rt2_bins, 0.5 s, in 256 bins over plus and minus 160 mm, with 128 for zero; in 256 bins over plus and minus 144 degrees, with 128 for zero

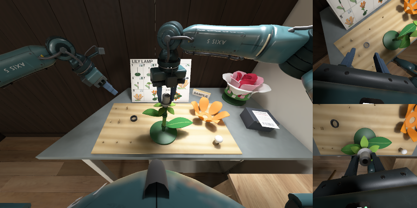R 436 -37 254, -1 0 -100, 23 -97 0, 40. L 513 206 246, 29 -37 -88, -77 -64 1, 55. Base. Head 0 42. Camera 113 0 513, 74 0 -67, 0 -100 0

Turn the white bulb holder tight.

0 128 127 128 128 128 183 162 128 128 128 128 128 128 128 128 128 128 128 128
